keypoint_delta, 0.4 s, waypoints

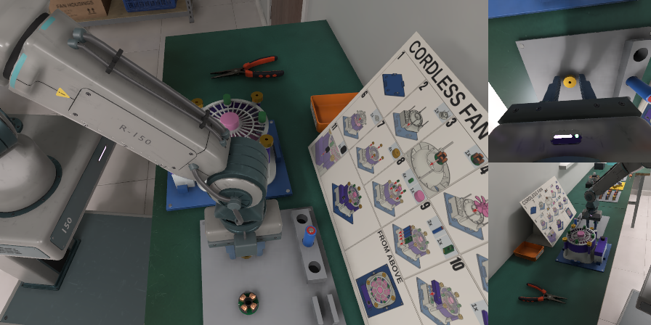R -23 531 225, 0 100 -1, 99 1 11, 36. Camera 542, -4 78 62, 100 5 0

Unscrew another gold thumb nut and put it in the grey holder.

R503460510506501532494500469
